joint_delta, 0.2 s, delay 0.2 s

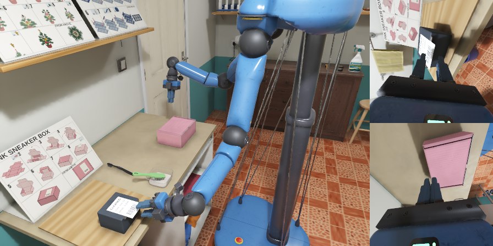R joints -11 32 82 11 -110 -73, 603 -68 217, 3 20 -98, -100 2 -2, 6. L joints 80 14 65 67 -74 -5, 355 649 95, 91 4 -42, -42 -3 -91, 29. Torso joints 765. Base. Camera -97 1209 807, 38 -80 -46, -91 -42 -3

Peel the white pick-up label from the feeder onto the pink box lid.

R500500500500500500502 L473511480504529502500 B500500500
